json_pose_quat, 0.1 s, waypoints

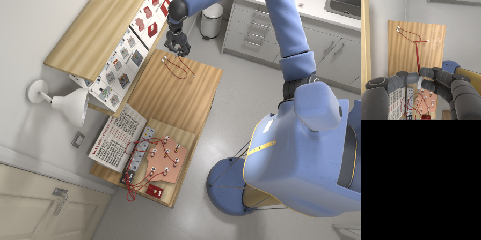R 721 -355 1355, -1 -9 -100, -100 -1 1, 1, tips 0 -15 160, 15 6 160, -15 12 161. Base. Camera 389 439 2438, 14 -35 -93, -93 -37 0
{"arm": {"position": [0.721, -0.355, 1.355], "rotation": [0.034, 0.710, -0.703, 0.029], "gripper": 0.001, "thumb": [0.000, -0.015, 0.160], "index": [0.015, 0.006, 0.160], "middle": [-0.015, 0.012, 0.161]}, "base": [0.000, 0.000, 0.000]}

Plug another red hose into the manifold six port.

{"arm": {"gripper": 0.000, "thumb": [0.000, -0.006, 0.155], "index": [0.015, 0.003, 0.158], "middle": [-0.015, 0.004, 0.158]}}
